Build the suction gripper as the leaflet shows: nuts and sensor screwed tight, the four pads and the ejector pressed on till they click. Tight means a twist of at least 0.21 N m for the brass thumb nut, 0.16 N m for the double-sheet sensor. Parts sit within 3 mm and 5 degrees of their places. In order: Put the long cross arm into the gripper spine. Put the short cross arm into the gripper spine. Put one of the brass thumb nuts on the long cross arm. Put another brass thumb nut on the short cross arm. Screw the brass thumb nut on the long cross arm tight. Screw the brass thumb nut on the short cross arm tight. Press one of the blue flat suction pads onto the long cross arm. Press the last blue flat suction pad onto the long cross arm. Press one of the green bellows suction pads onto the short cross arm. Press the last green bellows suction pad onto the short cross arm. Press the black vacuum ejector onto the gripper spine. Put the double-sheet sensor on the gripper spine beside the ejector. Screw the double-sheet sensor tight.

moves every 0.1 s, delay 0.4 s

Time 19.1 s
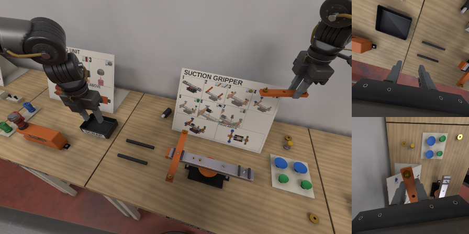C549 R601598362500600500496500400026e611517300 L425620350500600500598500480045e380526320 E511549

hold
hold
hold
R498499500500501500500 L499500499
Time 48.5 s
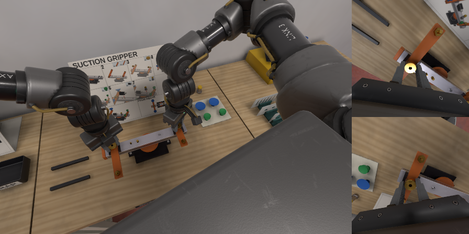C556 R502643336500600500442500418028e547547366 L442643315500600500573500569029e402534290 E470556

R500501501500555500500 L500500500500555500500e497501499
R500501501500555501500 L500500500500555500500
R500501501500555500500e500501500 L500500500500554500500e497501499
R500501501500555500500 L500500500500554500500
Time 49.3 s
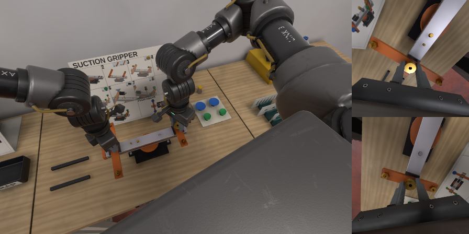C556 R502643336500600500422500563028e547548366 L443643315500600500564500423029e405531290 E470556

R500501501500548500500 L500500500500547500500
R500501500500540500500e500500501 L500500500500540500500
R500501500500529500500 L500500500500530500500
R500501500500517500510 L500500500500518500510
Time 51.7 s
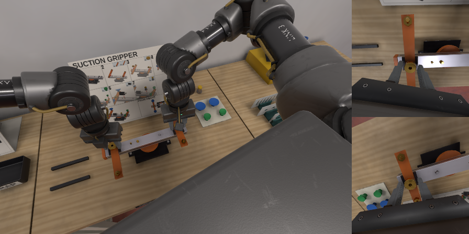C556 R502643336500600500404500473038e547547365 L443643315500600500600500507039e396545288 E470556

R500500499500446501500 L500500499500446500500
R500499499500446501500 L501500499500446500500e499501501
R500499500500446500500 L500500500500446500500e502495501
R500500500501445500500 L500500501500445500500
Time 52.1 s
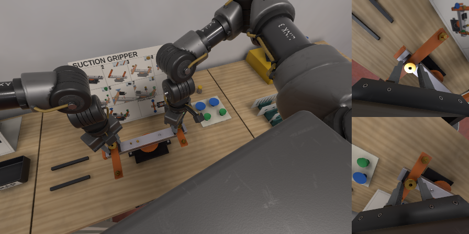C556 R502643336500600500463500407038e547546365 L443643315500600500554500584039e395548287 E470556

R500500500500445500500e498496500 L500500500499445499500e499499499
R500500500500447500500 L500500500500447499500
R500500500500452500500 L500500500500452500500e500502500
R501500500500459500462 L500500499499459500462
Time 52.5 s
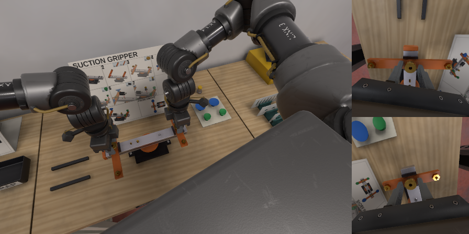C556 R502643336500600500543500410038e547545365 L443643315500600501476499597039e395548288 E470556

R500500500500470500500 L500499500500471500500e500498500
R500500500500480500500 L500500500500481500500e502493501
R500499500500490500500 L500500500500490500500
hold
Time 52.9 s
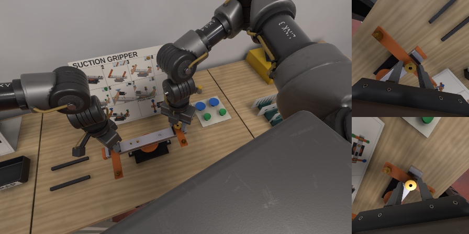C556 R502643336500600499594500466038e546544365 L443643315500600500414500551039e395549287 E470556

hold
hold
hold
hold
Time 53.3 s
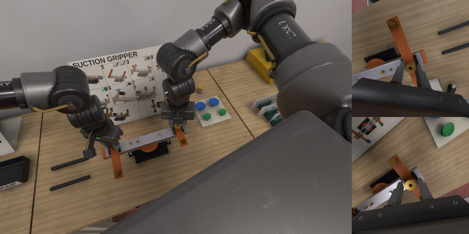C556 R502643336500600499600500498038e546544365 L443643315500600500402500521029e395548288 E470556

R500500500500509500500 L500500500500509500500
R500500500500519500500 L500500500500519500500
R500500500500530500500e499499500 L500500500500530500500e503491501
R500500500500540500500 L500500500500539500500
R500500500500547500500 L500500500500547500500
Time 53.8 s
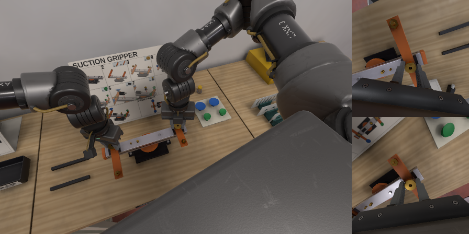C556 R502643336500600499600500498029e546544365 L443643315500600500402500521029e395548288 E470556

R499500500500552500500 L500500500500552500500
R499500500500554500500e500501500 L500500500500554500500e505487502
R499500500500554500500 L500500500501554500500
R499500500500555500500 L500500500501555500500
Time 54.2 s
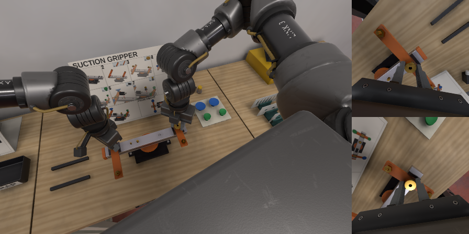C556 R502643336500600499593500464029e546544365 L443643315500600500415500553029e396545288 E470556

R499500500500554500500 L500500500500555500500e507488502
R499500501500555500500 L500500500500555500500
R499500501500554500500e499499500 L500500500500554500500
R499500501500555500500 L500500500500555500500e509487502
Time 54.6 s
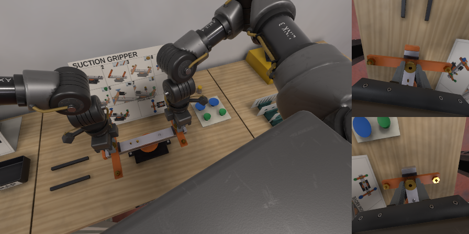C556 R502643336500600500532500405029e546545366 L442643315500600500487500599029e398540289 E470556

R499500501500555501500 L500500500500555500500
R499500501500555501500 L500500500500554500500
R499500501500555500500 L500500500500555500500
R499500502500554500500e501501500 L500500500500554500500e501498500
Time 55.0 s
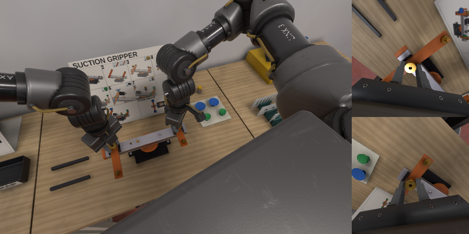C556 R502643336500600500453500412029e547546366 L443643315500600500564500577029e401536290 E470556

R500500502500555501500 L500500500500555500500
R500500502500555500500 L500500500500554500500e499501500
R500500502500554500500 L500500500500554500500
R500500502500554500500e500500500 L500500500500555500500e497501499
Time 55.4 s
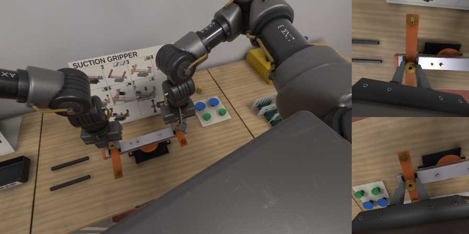C556 R502643336500600500403500475029e547548366 L443643315500600500600500506029e405531291 E470556

R500500501500554500500 L500500500500554500500
R500500501501555500500 L500500500500554500500e500501500
R501500501500555500500 L500500500500555500500
R501500501500555500500 L500500500500555500500e499502500
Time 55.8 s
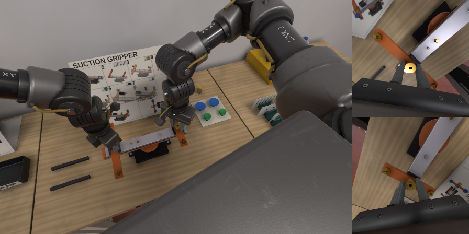C556 R502643336500600500411500545029e547549366 L443643315500600500579500439029e405531291 E470556

R501500501500554500500 L500500500500554500500e496503499
R501500501500547500500 L500500500500547500500
R501500500500540500500 L500500500500540500500
R501500500500530500500e499499500 L500500500500530500500
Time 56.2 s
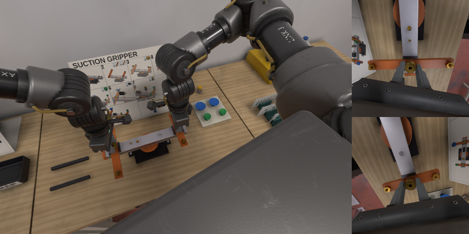C556 R502643336500600500482500598029e548549366 L443643315500600500499500400029e405531290 E470556

R501500500500518500510 L500500500500518500510
R501500500500501500500 L500500500500501500500
R501500500500486500500 L500500500500485500500
R501500500500471500500 L500500500500471500500
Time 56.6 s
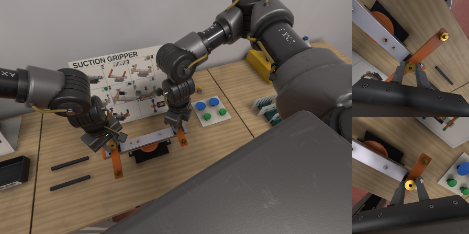C556 R502643336500600500551500586029e548550366 L443643315500600500433500426029e405530290 E470556

R500500500500460500500 L500500500500461500500
R499500500500453499500e497496501 L500500500500453500500
R499500499500448500500 L500500500500448500500
R500500499500446500500 L500500499500446500500
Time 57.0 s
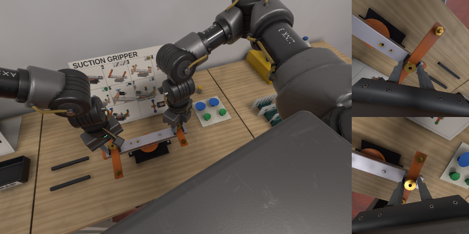C556 R502643336500600500559500581036e548550366 L443643315500600500426500432038e405530291 E470556

R500500500501445500500e498497500 L500500500500445500500e492509498
R500500500501446500500 L500500500500446500500
R500500500500446500500 L500500500500446500500
R500500500500446500500e500497500 L500500500500446500500
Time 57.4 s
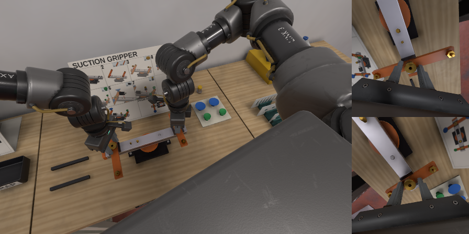C556 R502643336501600500501500600039e548549366 L443643315500600500479500402039e402534290 E470556

R500500500500445500500 L500500500500445500500
R500499500500445500500 L500500499500445500500e497509499
R500499500500446500500 L500500499500446500500
R500500500501446500500 L500500500500446500500
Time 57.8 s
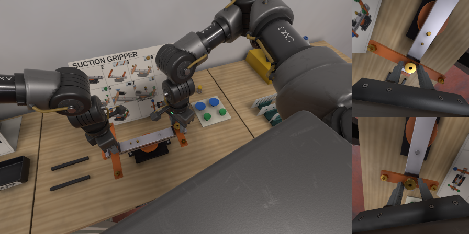C556 R502643336500600500421500562039e547549366 L443643315500600500565500424039e399539289 E470556

R500500499501445500500e498497500 L500500500500446500500
R500500499500446500500 L500500500500446500500
R500500500500446500500 L500500500500446500500
R500500500500446500500e500497500 L500500500499446500500e500502500
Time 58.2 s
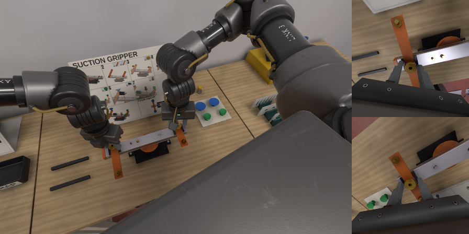C556 R502643336500600500401500484039e547547365 L443643315500600500600500497039e396544288 E470556

R500500500500445500500 L500500500499445500500e502496501
R500500500500446500500 L501500500500446500500
R500499500500446500500 L501500499500446500500e501499500
R500499500500445500500 L500500499500445500500e500496501
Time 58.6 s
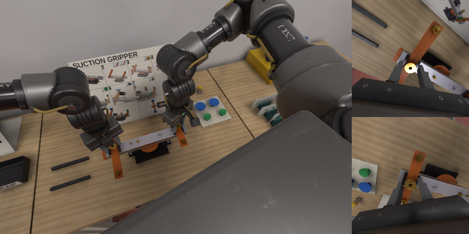C556 R502643336500600500444500417039e547547365 L443643315500600500571499571039e395549287 E470556

R500500500500445500500 L499499500500445500500
R500500499500446500500 L500500500500446500500e500501500
R500501499500447500500 L500501500499447500500e502499501
R500500500500452500500 L500499500500452500500
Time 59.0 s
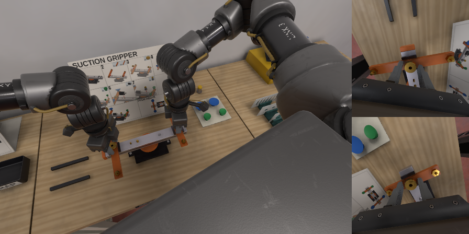C556 R502643336500600500513500401039e547546365 L443643315500600500507500600039e395548287 E470556

R500500500500460500462e498496500 L500500499500460500462e499501498
R500499500500470500500 L500500500500471500500
R500499500500480500500 L500500500500480500500
R500500500500491500500 L500500500500490500500
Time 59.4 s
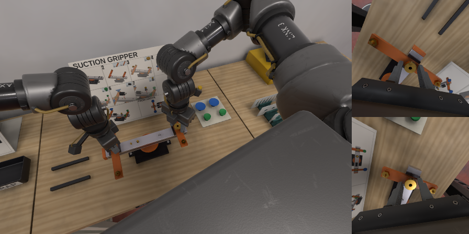C556 R502644336500600499581500442039e546545365 L443644315500600500431500573039e395549288 E470556

hold
hold
hold
hold
